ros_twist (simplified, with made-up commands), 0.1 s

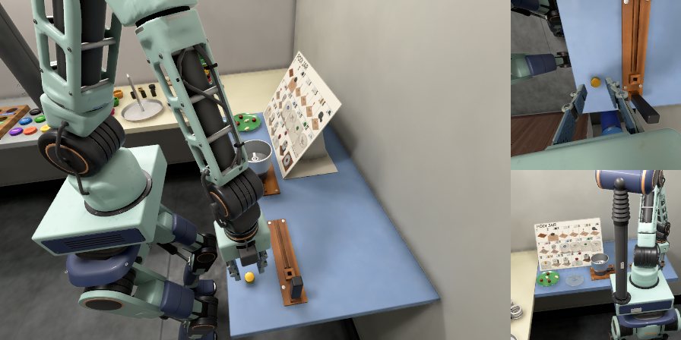R 308 -170 871, 0 0 -100, 99 15 0, 46. Base. Camera 320 -415 1435, 6 71 -70, 99 -14 -5

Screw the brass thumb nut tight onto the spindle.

twist: {linear: {x: -0.004, y: -0.001, z: -0.026}, angular: {x: 0.00, y: 0.00, z: 0.00}}
gripper: {position: 0.046}
cmd_vel: {linear: {x: 0.000, y: 0.000}, angular: {z: 0.00}}
